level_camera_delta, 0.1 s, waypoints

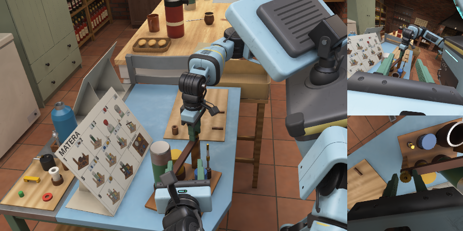R 21 730 932, 0 100 2, -44 1 -90, 37. L -14 525 553, 5 7 100, 100 -4 -5, 57. Base. Camera 909, -4 57 82, 100 8 0

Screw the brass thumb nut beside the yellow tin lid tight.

R500501500500411499500 L500500500499501500500 B500500500
